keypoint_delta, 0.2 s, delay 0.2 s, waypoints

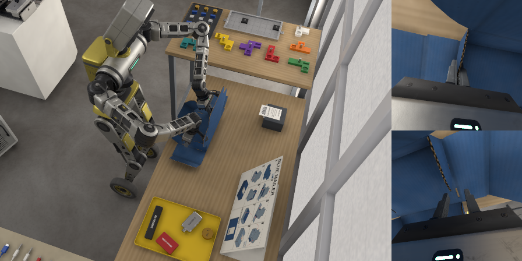R 1 1533 995, -12 99 6, -42 0 -91, 36. L 125 1551 1205, 35 92 -15, -40 0 -92, 2. Base. Camera 1579, 2 82 57, 100 -3 0

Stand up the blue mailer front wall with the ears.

R474453497552498489499502538 L503503499493503497497503505 B500500500
